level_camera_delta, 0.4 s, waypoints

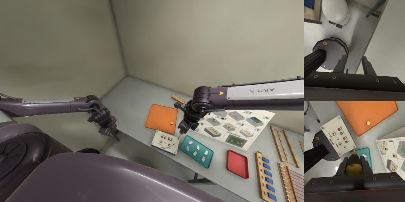R 181 547 241, -1 100 1, 70 0 72, 33. L -260 652 270, 0 100 0, 23 0 97, 42. Base. Head 20 50. Camera 755, 0 77 64, 100 0 0

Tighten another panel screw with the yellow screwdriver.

R500500500500396500468 L500500500 B500500500
